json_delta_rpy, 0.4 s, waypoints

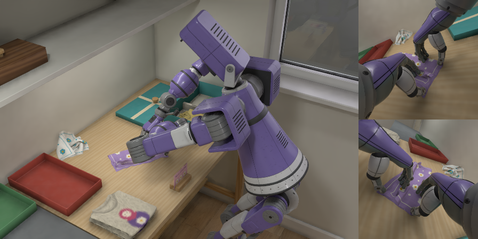R 494 -42 19, -12 11 -99, 52 86 3, 42, tips 15 18 124, 21 75 125, 4 75 125, -12 76 122. L 429 3 19, 8 -14 -99, -95 -31 -4, 41, tips 15 -19 124, 21 -75 125, 4 -75 125, -13 -76 122. Base. Camera -444 1368 1281, 41 -73 -55, -87 -49 0

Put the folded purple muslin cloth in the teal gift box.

{"right": {"position": {"x": 0.2, "y": 0.0, "z": -4.9}, "rotation": {"roll": -0.1, "pitch": -0.5, "yaw": -0.4}, "thumb": {"thumb_x": -0.1, "thumb_y": 0.1, "thumb_z": 0.0}, "index": {"index_x": 0.0, "index_y": -0.1, "index_z": 0.0}, "middle": {"middle_x": 0.0, "middle_y": 0.9, "middle_z": 0.3}, "ring": {"ring_x": 0.0, "ring_y": -0.2, "ring_z": 0.0}}, "left": {"position": {"x": 0.3, "y": -0.5, "z": -5.3}, "rotation": {"roll": 0.1, "pitch": 0.1, "yaw": -0.3}, "grip": 0.44, "thumb": {"thumb_x": 0.1, "thumb_y": 0.1, "thumb_z": 0.0}, "index": {"index_x": -0.1, "index_y": 0.8, "index_z": 0.0}, "middle": {"middle_x": 0.0, "middle_y": -0.1, "middle_z": 0.0}, "ring": {"ring_x": 0.0, "ring_y": -0.1, "ring_z": 0.0}}, "base": {"forward": -0.1, "left": 0.2, "turn_left": 0.0}}
